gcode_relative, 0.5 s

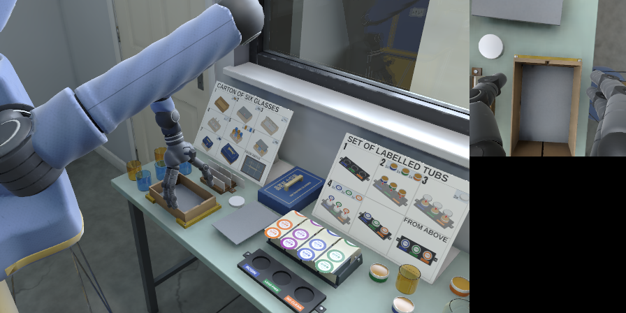R 538 -55 83, 8 -34 -94, -98 -18 -2, 140, tips 0 -81 177, 15 81 178, -15 81 178. Base. Camera 37 -1097 931, 46 71 -53, 84 -55 -1

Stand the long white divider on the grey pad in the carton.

G91 G1 X38.8 Y18.9 Z24.9 A3.6 B2.5 C0.1 S104.5
M100 (thumb) 0.0 8.3 0.1
M100 (index) 0.0 -18.4 0.0
M100 (middle) 0.0 -18.3 0.0
